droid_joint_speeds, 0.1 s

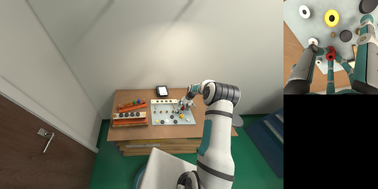R joints -5 57 81 0 42 -34, 679 54 899, 0 0 -100, 78 63 0, 23, tips 0 -20 145, 105 -34 136, 11 15 146, -12 16 145, -105 -34 136. Torso joints 796. Base. Camera 16 217 1738, 60 25 -76, 39 -92 0

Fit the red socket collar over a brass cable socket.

[-0.14, -0.36, 0.22, 0.00, 0.14, 0.14, 0.95, 0.000, 0.000, 0.000, -0.027, 0.009, 0.011, 0.000, 0.000, 0.000, 0.000, 0.000, 0.000, 0.000, 0.000, 0.000, 0.000, 0.000, 0.000, 0.00]
